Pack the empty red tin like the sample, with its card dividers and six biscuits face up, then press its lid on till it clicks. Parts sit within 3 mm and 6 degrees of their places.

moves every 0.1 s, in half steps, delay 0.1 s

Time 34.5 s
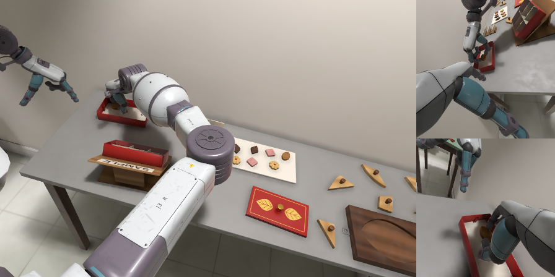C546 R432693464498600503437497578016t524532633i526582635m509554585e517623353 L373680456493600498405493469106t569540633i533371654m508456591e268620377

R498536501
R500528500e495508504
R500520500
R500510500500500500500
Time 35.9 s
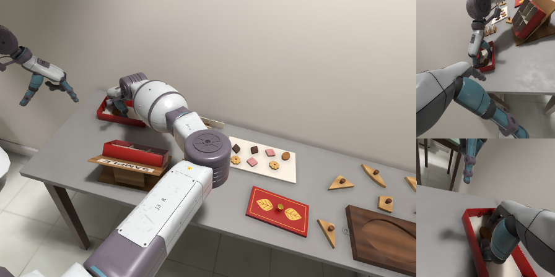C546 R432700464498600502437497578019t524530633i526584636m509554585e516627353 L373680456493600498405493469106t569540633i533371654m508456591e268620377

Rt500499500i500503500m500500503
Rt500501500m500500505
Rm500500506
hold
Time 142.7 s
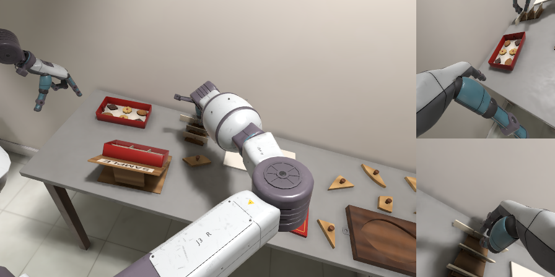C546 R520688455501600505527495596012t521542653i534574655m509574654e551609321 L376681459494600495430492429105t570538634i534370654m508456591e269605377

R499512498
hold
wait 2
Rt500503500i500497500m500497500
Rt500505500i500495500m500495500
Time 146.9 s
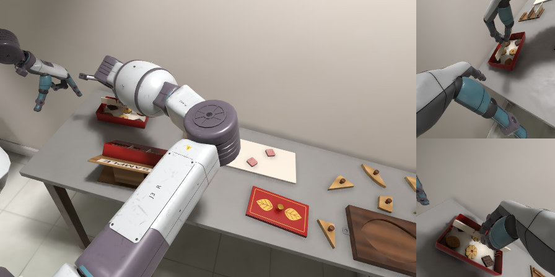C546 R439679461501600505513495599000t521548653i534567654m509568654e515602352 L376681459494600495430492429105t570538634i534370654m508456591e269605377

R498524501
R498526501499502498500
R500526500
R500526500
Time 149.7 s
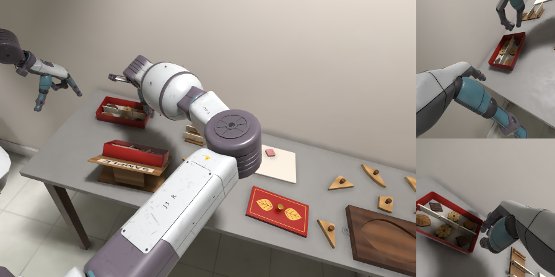C546 R468681455504599490519509598013t521541653i533575655m509575655e527601344 L376681459495600495430493429105t570538634i534370654m508456591e269605377

R599498479497504499500e549496456
R599502477499504498500e550502454
R599500477503504497500e550500449
R600498476507504495500e551500445
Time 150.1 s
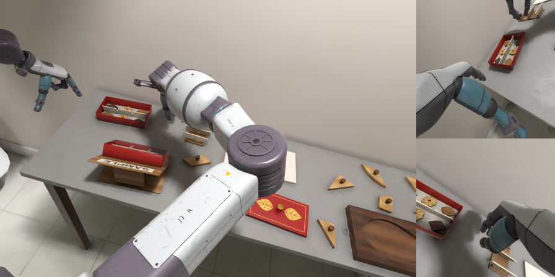C546 R490681450505599489522510597013t521541653i533575655m509575655e538601334 L376681459495600495430493429105t570538634i534370654m508456591e269606377

R600498476509504496500e553504439
R596500476511504495500e548502439
R588500477511504495500e542502444
R577496482512502497500e537502448
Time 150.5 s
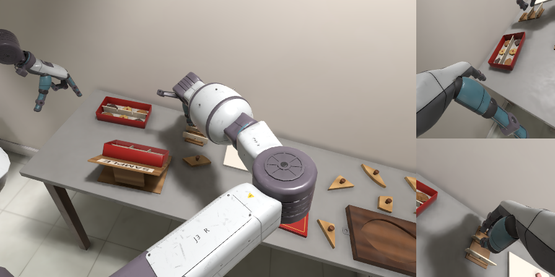C546 R512681445508600496526501597013t521541653i533575655m509575655e549601321 L376681459495600495430493429105t570538634i534370654m508456591e269606377

R559502485510502498500
R541502490506502498500
R520498496
R506500500502500499500
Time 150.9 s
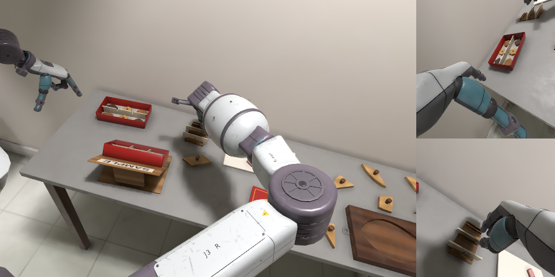C546 R523680442509600502527495596013t521541653i533575655m509575655e555602312 L376681459495600495430493429105t570538634i534370654m508456591e269606377

R498500501
hold
R500502500
R499512498
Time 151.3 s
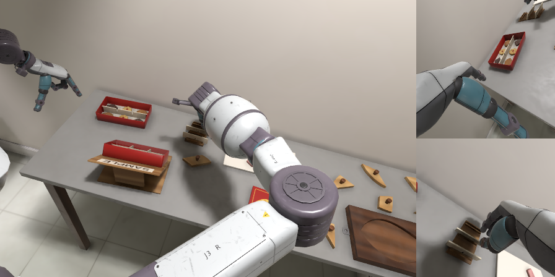C546 R523681442510599503527494596013t521541653i533575655m509575655e556603311 L376681459494600495430492429105t570538634i534370654m508456591e269606377

R497524499
R499534498
R499536498
R499530498e500512504
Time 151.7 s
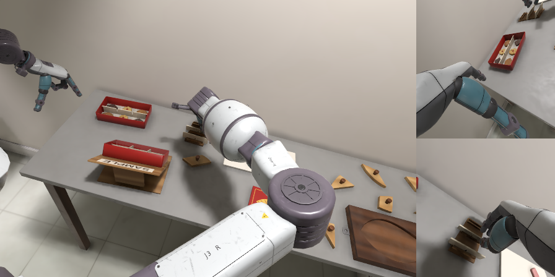C546 R523686442510599503527495596013t521541653i533575655m509575655e556605312 L376681459494600495430492429105t570538634i534370654m508456591e269606377

R500522500e498506505
R500512500
hold
hold
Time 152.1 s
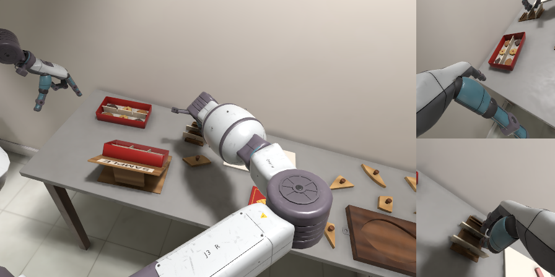C546 R523690442510599503527494596013t521541653i533575655m509575655e556607312 L376681459494600495430492429105t570538634i534370654m508456591e269605377

hold
Rt500501500i500498500m500498500
Rt500504500i500495500m500495500
Rm500495500
Rt500504500i500495500m500495500
Rt500504500i500495500m500495500
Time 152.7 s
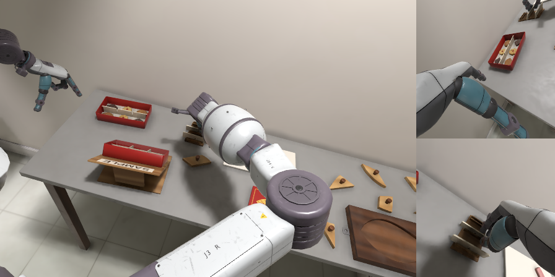C546 R523690442510599503527495596005t521545653i533570655m509570655e556607312 L376681459494600495430492429105t570538634i534370654m508456591e269606377

Ri500495500m500495500
R500498500t500504500i500499499m500500499
R500484500t501503499i500498499m499498499
R498466501497498499500t501508497i499496498m499496497
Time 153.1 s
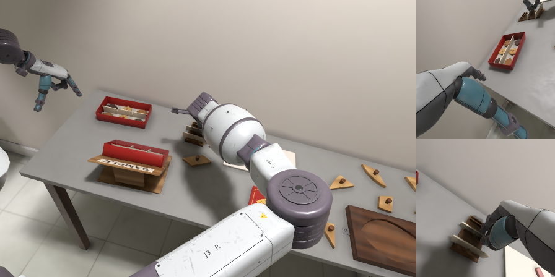C546 R523690442510599503527495596001t521547654i534568655m510568655e556607312 L376681459494600495430492429105t570538634i534370654m508456591e269606377

R494444500500496500500t501510496i499493498m499493497
R488434503500490500500e498464494
R476454505500480500500t501510497
R461484511500468500500
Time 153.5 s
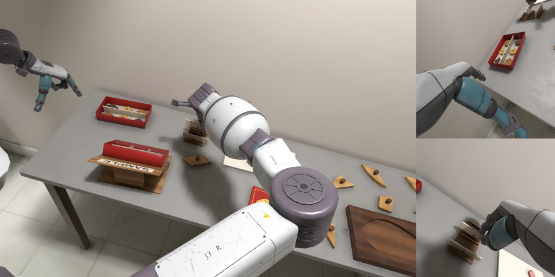C546 R521678442510599503521495598000t521548653i534566655m509567654e556601311 L376681459494600495430492429105t570538634i534370654m508456591e269605377

R456502514498462501500
R456502514500462500500
R455500512500464500500e494504511
R457500511501464502500e493506514
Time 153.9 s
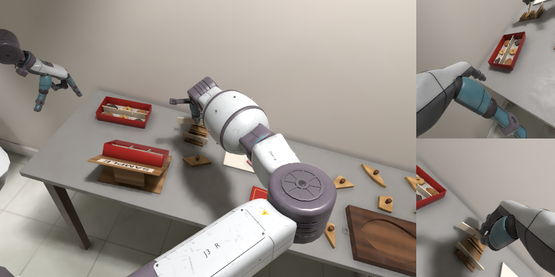C546 R511677445509599505493495600000t521548653i534566655m509567654e555603314 L376681459494600495430492429105t570538634i534370654m508456591e269606377

R455500512501462502500
R453502513501462502500
R450502514498462501500
R449502517498462501500
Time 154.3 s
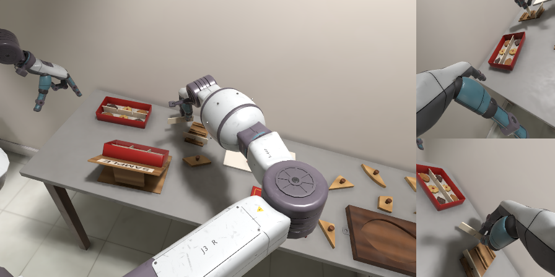C546 R503677447507599508469495595000t521548653i534566655m509567654e553606316 L376681459494600495430492429105t570538634i534370654m508456591e269606377

R446502516500464500500
R443502515501464502500e481532532
R441502515501462502500e476532536
R439502519500462500500e469532541
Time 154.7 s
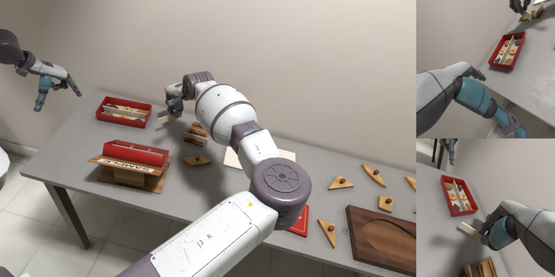C546 R489678451504600509441495580000t521548653i534566655m509567654e548614325 L376681459494600495430492429105t570538634i534370654m508456591e269606377

R437500519500462500500e463530546
R432502519500462500500
R427502521500464500500
R422504521500464500500
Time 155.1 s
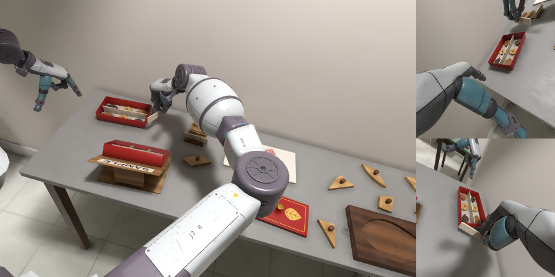C546 R476677455501599510422495563000t521548653i534566655m509567654e541619333 L376681459494600495430492429105t570538634i534370654m508456591e269605377

R415502524500462500500e433522562
R407502527500464500500e424514563
R402502529500466500500e414514565
R399504528499468498500e407514562
